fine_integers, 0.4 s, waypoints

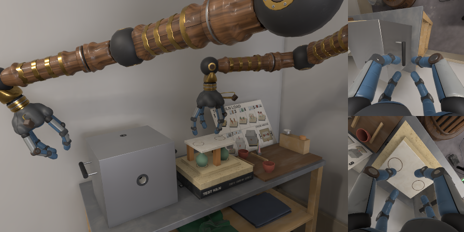R 680 -35 254, 1 -1 -100, 3 100 -1, 113, tips 0 -49 181, 45 0 179, 0 83 181, -46 0 179. L 718 604 299, 0 -46 -89, -71 63 -32, 47, tips 0 34 179, 34 0 178, 0 -34 178, -34 0 178. Base. Camera -170 613 600, 85 -46 -26, -49 -87 -5
67991,-3503,25438,482,31315,-98,11281,0,-4938,18123,4493,-39,17936,27,8303,18144,-4557,-17,17893,71813,60434,29857,11137,-26667,6443,4745,0,3354,17879,3353,1,17841,-1,-3352,17841,-3353,1,17842,0,0,0

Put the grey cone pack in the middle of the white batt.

68627,-11061,24199,1709,31275,-117,10086,0,-4466,17880,4441,-39,17939,27,7527,17991,-4510,-18,17903,71811,60382,29893,11143,-26679,6417,4795,0,3351,17883,3368,1,17840,-1,-3367,17839,-3367,1,17840,-7,3,0
